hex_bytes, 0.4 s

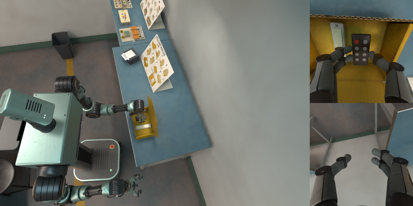R 9 1218 -22, 53 85 3, -6 1 100, 47, tips 0 -33 146, 12 32 147, -12 32 147. L -3 1302 469, 7 100 2, -23 0 97, 35, tips 0 25 145, 12 -28 146, -12 -27 146. Base. Camera 2167, 7 91 42, 100 -8 0

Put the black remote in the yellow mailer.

8028057FB8008008009FA8008008008008008008008008008208009DA800800800D70800800800800800800800800800800800800
